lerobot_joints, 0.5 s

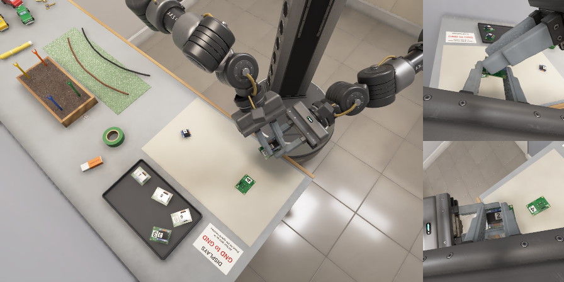R joints 42 54 -43 109 -59 -21 -83, 567 -285 960, 51 43 -75, 43 -88 -21, 26. L joints 46 -9 -73 64 -11 -16 -136, 559 -281 933, 41 -84 -34, -90 -44 1, 34. Torso joints 807. Camera 845 -427 1556, -45 -2 -89, 5 100 -4
{"right_j1.pos": 41.8, "right_j2.pos": 54.2, "right_j3.pos": -42.7, "right_j4.pos": 108.6, "right_j5.pos": -58.7, "right_j6.pos": -20.6, "right_j7.pos": -83.1, "right_grip.pos": 24, "left_j1.pos": 46.1, "left_j2.pos": -8.7, "left_j3.pos": -73.1, "left_j4.pos": 64.4, "left_j5.pos": -10.8, "left_j6.pos": -15.9, "left_j7.pos": -136.0, "left_grip.pos": 31, "t1.pos": 806.8}

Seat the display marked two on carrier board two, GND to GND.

{"right_j1.pos": 43.5, "right_j2.pos": 54.1, "right_j3.pos": -43.0, "right_j4.pos": 108.6, "right_j5.pos": -61.2, "right_j6.pos": -20.3, "right_j7.pos": -81.2, "right_grip.pos": 1, "left_j1.pos": 46.2, "left_j2.pos": -8.6, "left_j3.pos": -73.0, "left_j4.pos": 64.8, "left_j5.pos": -10.5, "left_j6.pos": -15.8, "left_j7.pos": -136.3, "left_grip.pos": 0, "t1.pos": 806.8}
